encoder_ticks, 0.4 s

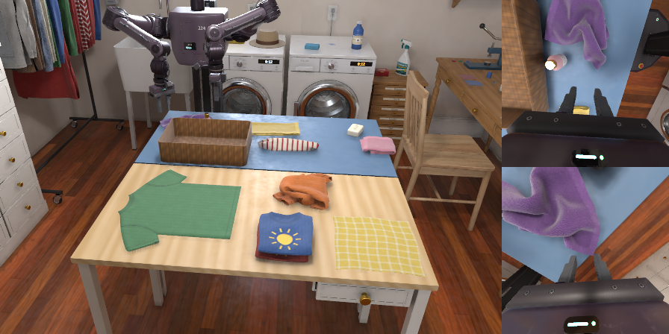R joints 112 25 -119 101 -67 16 119, 473 -101 77, 0 -1 -100, 72 -70 0, 33. L joints 126 34 -123 108 -71 24 70, 468 159 148, 0 1 -100, -100 0 0, 33. Torso joints 663. Base. Camera 2287 490 870, -85 -8 -51, -10 100 0
3325,2329,693,3203,1282,2229,3403,33,3477,2433,652,3274,1244,2318,2843,33,663,0,0,2048

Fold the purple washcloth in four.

3267,2329,697,3183,1293,2182,3526,33,3477,2433,652,3274,1244,2318,2842,33,663,0,0,2048
